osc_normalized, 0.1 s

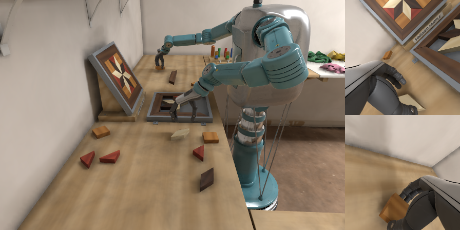R 576 -584 44, 0 0 -100, 60 -80 0, 52, tips 15 13 124, 21 80 125, 4 81 125. L 384 297 71, 0 -1 -100, -100 3 0, 52, tips 15 -13 125, 22 -80 126, 4 -80 126. Base. Camera 390 1122 519, 5 -88 -47, -100 -5 0

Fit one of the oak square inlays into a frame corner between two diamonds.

[-0.019, 0.102, 0.046, -0.008, -0.003, 0.045, 0.21, 0.000, 0.000, 0.000, 0.000, 0.000, 0.000, 0.000, 0.000, 0.000, -0.042, 0.170, -0.002, -0.003, -0.001, -0.007, -0.08, 0.000, 0.000, 0.000, 0.000, 0.000, 0.000, 0.000, 0.000, 0.000, 0.000, 0.000, 0.000]
